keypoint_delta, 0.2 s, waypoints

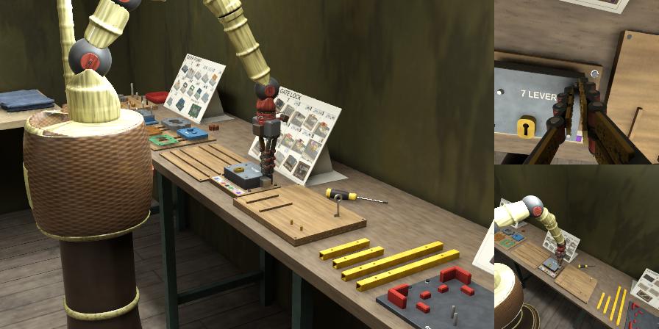R 58 730 2049, -1 100 0, 66 0 -75, 7. Base. Camera 801, 0 33 94, 100 1 0

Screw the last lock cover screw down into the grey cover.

R501501501496499507506499493 B500500500
